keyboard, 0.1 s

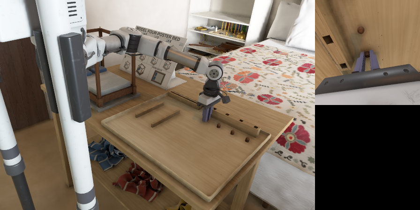R 244 549 879, 0 100 1, -70 1 -71, 14. Base. Camera 571, 2 49 87, 100 -5 0

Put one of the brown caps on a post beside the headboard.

> a1 r7 w1 x7
